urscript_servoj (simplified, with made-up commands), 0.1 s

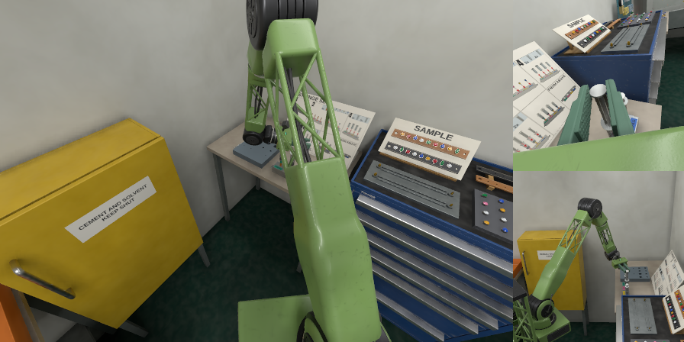R joints -11 42 117 -65 88 -19, 698 -101 223, -21 -96 -18, -98 21 0, 22. Torso joints 616. Base. Head -5 44. Camera 22 187 741, 72 -6 -69, -9 -100 0
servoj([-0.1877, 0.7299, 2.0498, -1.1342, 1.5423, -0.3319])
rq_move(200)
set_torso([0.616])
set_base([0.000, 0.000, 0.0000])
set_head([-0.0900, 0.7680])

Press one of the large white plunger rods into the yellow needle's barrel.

servoj([-0.1877, 0.7311, 2.0500, -1.1339, 1.5413, -0.3306])
rq_move(255)
set_base([0.000, 0.000, 0.0002])
